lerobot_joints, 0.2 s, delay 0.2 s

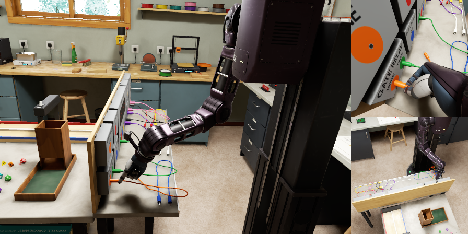R joints 6 0 -32 80 -22 -67 150, 455 -29 77, 60 42 -68, -2 -85 -53, 0, tips 11 34 104, 13 47 106, 6 38 53, -8 34 48, -18 34 43. Torso joints 871. Base. Camera 359 706 611, -10 -92 -38, -100 8 6
{"j1.pos": 5.7, "j2.pos": 0.2, "j3.pos": -31.9, "j4.pos": 79.7, "j5.pos": -22.1, "j6.pos": -67.2, "j7.pos": 150.2, "grip.pos": 0, "thumb_x.pos": 10.6, "thumb_y.pos": 34.2, "thumb_z.pos": 104.1, "index_x.pos": 13.3, "index_y.pos": 47.3, "index_z.pos": 106.2, "middle_x.pos": 5.7, "middle_y.pos": 37.9, "middle_z.pos": 53.3, "ring_x.pos": -8.0, "ring_y.pos": 34.1, "ring_z.pos": 48.2, "little_x.pos": -18.1, "little_y.pos": 34.5, "little_z.pos": 43.3, "t1.pos": 871.2, "forward.pos": 0.0, "left.pos": 0.0, "turn_left.pos": 0.0}

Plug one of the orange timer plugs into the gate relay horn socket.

{"j1.pos": 4.7, "j2.pos": 0.7, "j3.pos": -31.8, "j4.pos": 80.9, "j5.pos": -22.8, "j6.pos": -66.4, "j7.pos": 150.4, "grip.pos": 0, "thumb_x.pos": 14.5, "thumb_y.pos": 49.8, "thumb_z.pos": 97.8, "index_x.pos": 16.9, "index_y.pos": 28.4, "index_z.pos": 98.3, "middle_x.pos": 5.7, "middle_y.pos": 37.9, "middle_z.pos": 53.2, "ring_x.pos": -8.1, "ring_y.pos": 35.1, "ring_z.pos": 47.2, "little_x.pos": -18.1, "little_y.pos": 35.5, "little_z.pos": 42.3, "t1.pos": 871.2, "forward.pos": 0.5, "left.pos": 0.0, "turn_left.pos": 0.0}
